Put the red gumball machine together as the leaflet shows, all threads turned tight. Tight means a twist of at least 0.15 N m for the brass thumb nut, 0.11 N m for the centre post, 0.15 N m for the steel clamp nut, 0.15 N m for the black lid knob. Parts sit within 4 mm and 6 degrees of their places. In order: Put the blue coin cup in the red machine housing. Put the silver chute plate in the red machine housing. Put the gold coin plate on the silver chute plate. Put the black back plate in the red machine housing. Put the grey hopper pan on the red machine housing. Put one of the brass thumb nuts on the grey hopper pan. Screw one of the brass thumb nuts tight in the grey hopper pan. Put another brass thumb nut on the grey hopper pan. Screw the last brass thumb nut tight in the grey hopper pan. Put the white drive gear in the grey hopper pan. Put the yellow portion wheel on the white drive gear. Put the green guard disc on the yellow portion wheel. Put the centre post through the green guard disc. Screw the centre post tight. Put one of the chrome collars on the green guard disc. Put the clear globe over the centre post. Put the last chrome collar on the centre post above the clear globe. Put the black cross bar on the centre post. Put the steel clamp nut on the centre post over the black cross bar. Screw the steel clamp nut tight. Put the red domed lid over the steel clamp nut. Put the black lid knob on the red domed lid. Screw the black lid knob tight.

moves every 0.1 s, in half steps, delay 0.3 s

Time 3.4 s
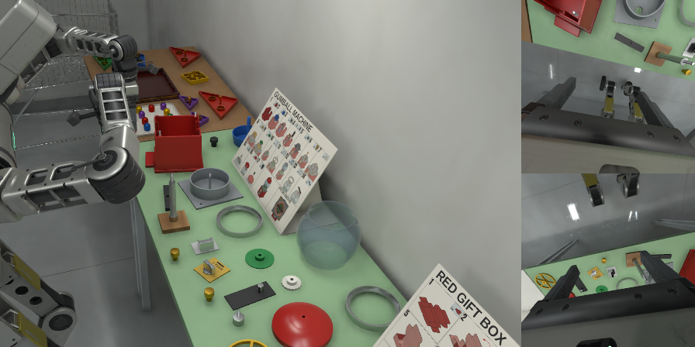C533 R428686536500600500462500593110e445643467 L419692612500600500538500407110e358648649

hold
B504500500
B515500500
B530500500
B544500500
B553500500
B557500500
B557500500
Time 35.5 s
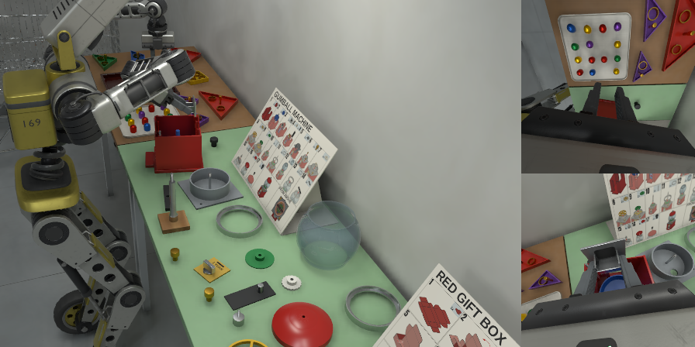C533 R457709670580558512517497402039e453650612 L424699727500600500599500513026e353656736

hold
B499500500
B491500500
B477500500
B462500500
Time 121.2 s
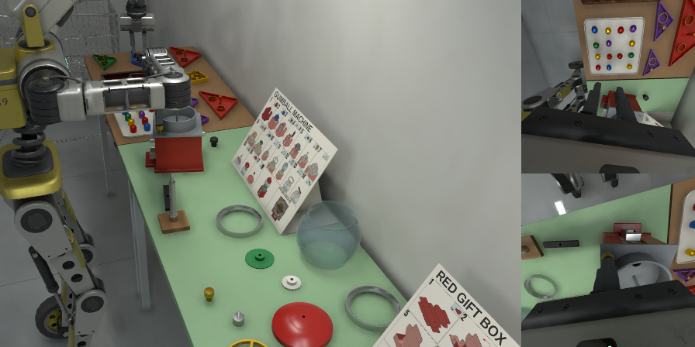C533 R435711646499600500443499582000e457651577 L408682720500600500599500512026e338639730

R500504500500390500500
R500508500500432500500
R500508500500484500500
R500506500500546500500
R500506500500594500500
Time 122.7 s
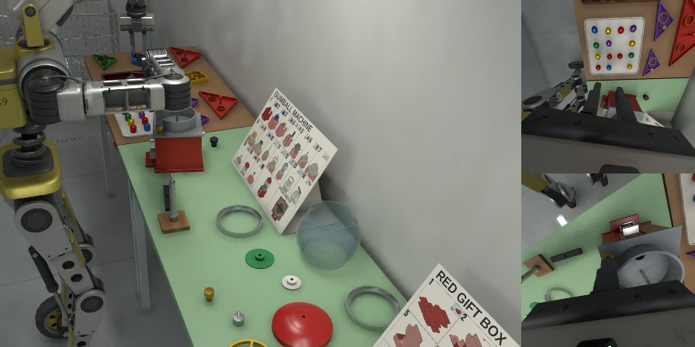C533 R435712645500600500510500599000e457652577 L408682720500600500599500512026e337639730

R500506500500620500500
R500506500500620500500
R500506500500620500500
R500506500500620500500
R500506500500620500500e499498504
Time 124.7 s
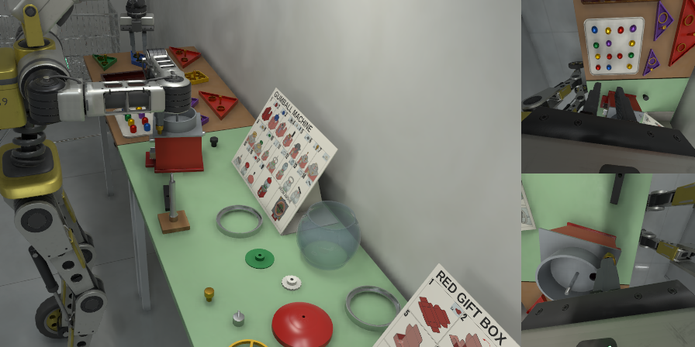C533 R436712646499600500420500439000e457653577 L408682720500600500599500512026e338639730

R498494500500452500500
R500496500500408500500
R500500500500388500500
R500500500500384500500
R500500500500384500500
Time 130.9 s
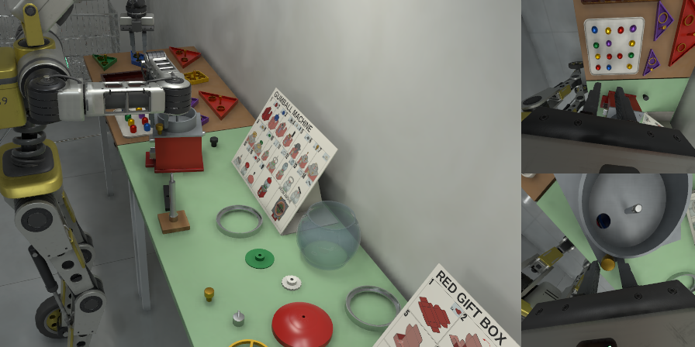C533 R435715645500600500600500500032e457655577 L408682720500600500599500512026e337638730

hold
hold
R500500500500500500468
hold
hold
hold
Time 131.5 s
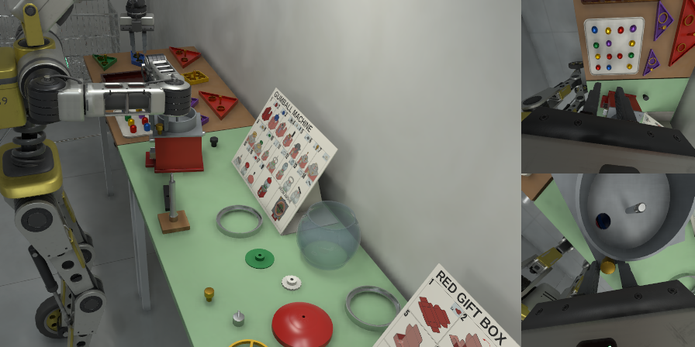C533 R435717645500600500600500500032e457655577 L408682720500600500599500512026e337638730

R500500502500506500500
R500500502500538500500
R500500502502574500500
R500500500502592500500
R500500498500594500500e502496498
R500500500500594502500
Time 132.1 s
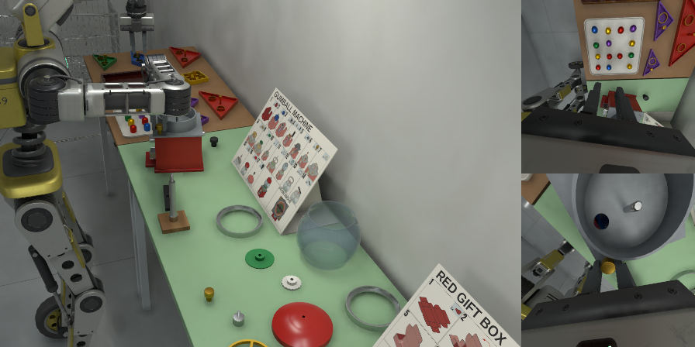C533 R435717646500600500598500481023e457656577 L408682720500600500599500512026e337638730

R500500500500588500500
R500500500500556500500
R500500500500522500500
hold
hold
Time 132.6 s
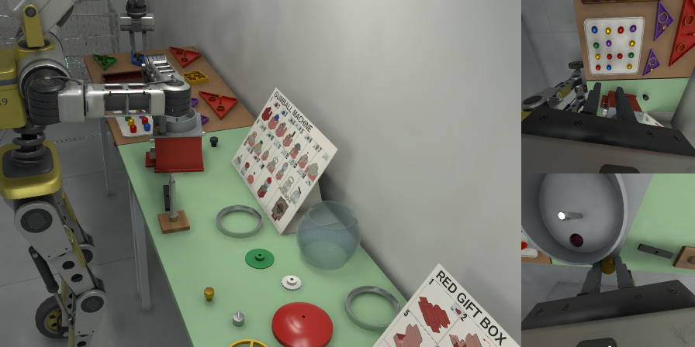C533 R435717645501600501554500416023e457656577 L408682720500600500599500512026e338639730

R500500500500502500510
R500500500500502500508
hold
hold
R500498500
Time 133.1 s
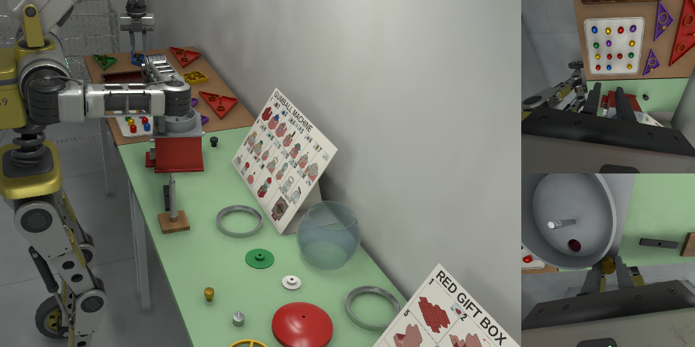C533 R435717646501600501550500413031e457656577 L408682720500600500599500512026e338639730

R500484500
R500468500
R500464500
R500468500
R500480500
hold
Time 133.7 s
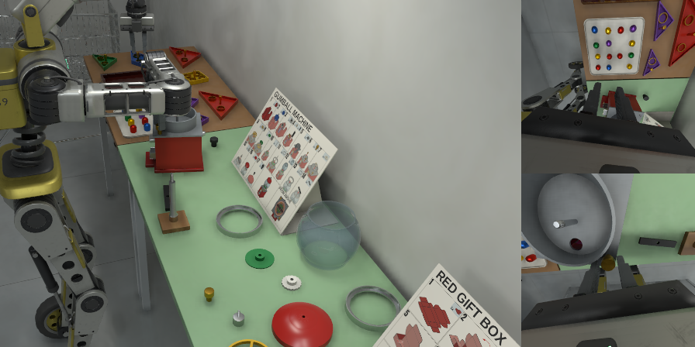C533 R435712646501600501550500413031e458653577 L408682720500600500599500512026e338639730

hold
hold
hold
R504490489500502500515
R509480474500508500500
R518484447500518500500
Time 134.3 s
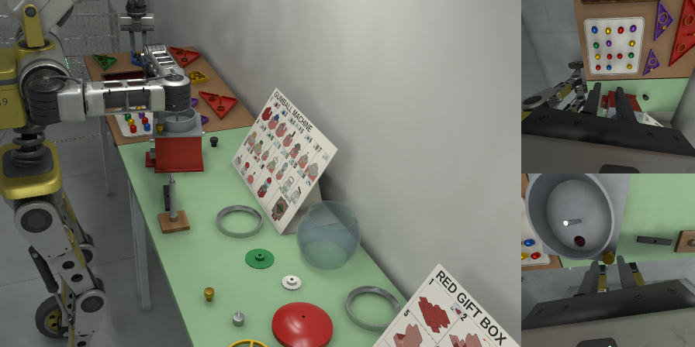C533 R435709646501600501550500413031e458652577 L408682720500600500599500512026e338639730

R526494424500526500500
R533500408500530500500
R535502399500534502500
R535504397498534502500
R533502400498534500500
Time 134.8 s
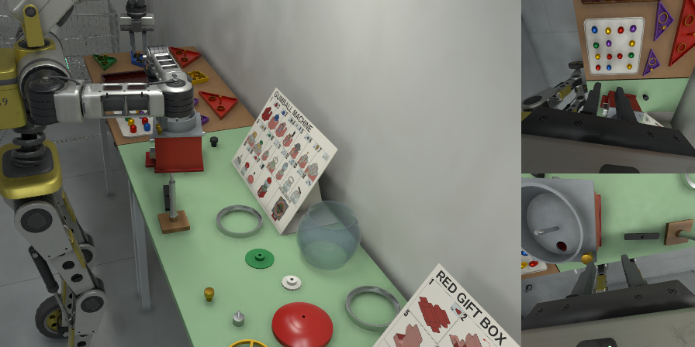C533 R441706629501600501533501406046e461651560 L408682720500600500599500512026e337639730

R533502400498534500500
R535502397500534500500
R535502397500534500500
R535502399498534500500
R535504399498534500500
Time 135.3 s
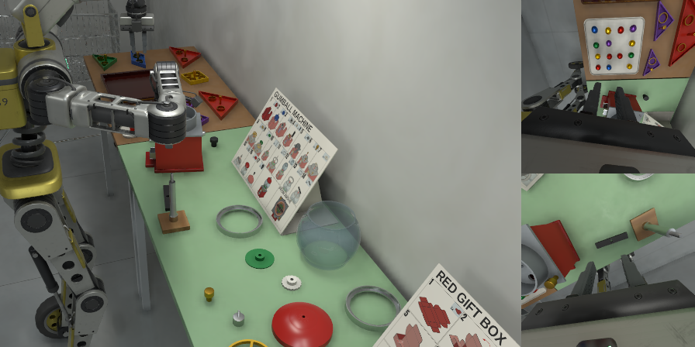C533 R451706601500600501501501400046e457652529 L408682720500600500599500512026e337639730

R533506400500534500500
R533514400500534500500
R534526402498534500500
R534534406498532500500
R532538406500532500500
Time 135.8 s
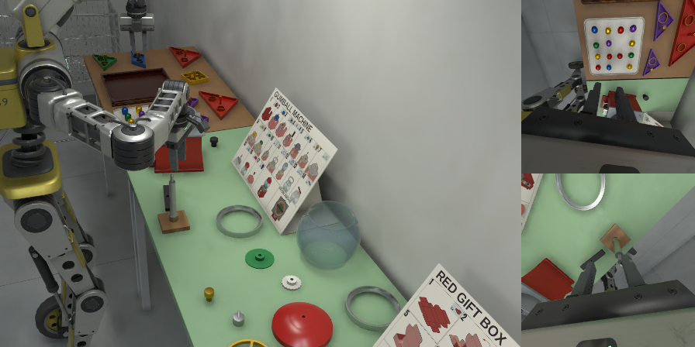C533 R460708573500600501468501405046e441652503 L408682720500600500599500512026e337639730

R532538406500532500500
R532538406500532500500
R532540406500532500500
R532540406498532500500
R532538406498532500500
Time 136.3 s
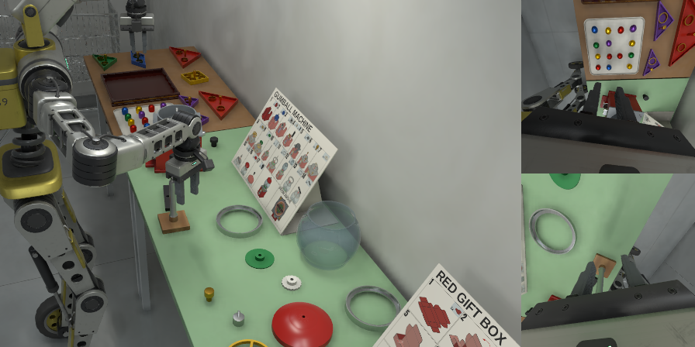C533 R469718547500600501441501419046e426652490 L408682720500600500599500512026e337639730

R532538406500532500500
R532540406500530498500
R533540408500530498500
R530536413500530500500
R527534419498528500500
